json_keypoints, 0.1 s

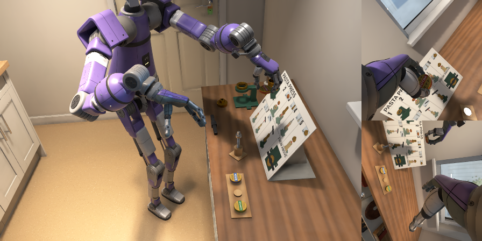R 537 -367 372, 57 -40 -72, 57 82 0, 96, tips 15 -12 123, 21 106 124, 4 106 125, -13 107 122. L 643 22 339, 0 0 -100, -98 -19 0, 41, tips 16 -18 125, 24 -74 125, 6 -74 125, -11 -43 56. Base. Camera 1040 -978 1014, -51 61 -61, 81 59 -9
{"right": {"points": [468.5, -319.0, 457.9, 503.6, -414.5, 371.8, 570.0, -319.4, 371.5], "thumb": [15.0, -12.1, 123.1], "index": [21.1, 105.7, 124.2], "middle": [3.9, 106.3, 125.3], "ring": [-12.5, 106.7, 121.6]}, "left": {"points": [642.2, 22.0, 458.9, 612.8, 15.8, 338.8, 672.4, 27.4, 339.0], "thumb": [15.6, -18.4, 124.5], "index": [24.1, -74.3, 125.3], "middle": [6.4, -73.9, 125.0], "ring": [-10.8, -42.9, 55.7]}, "base": [0.0, 0.0, 0.000]}

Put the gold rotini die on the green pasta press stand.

{"right": {"points": [468.5, -321.4, 457.8, 503.9, -416.6, 371.5, 570.1, -321.4, 371.5], "thumb": [14.9, -12.0, 123.1]}, "left": {"points": [642.2, 19.8, 459.8, 620.0, 15.3, 339.7, 665.3, 24.2, 339.9], "thumb": [16.7, -36.0, 120.9], "index": [22.8, -65.2, 124.2], "middle": [6.2, -65.7, 122.9], "ring": [-10.8, -43.0, 55.7]}, "base": [-0.1, 13.6, 0.023]}
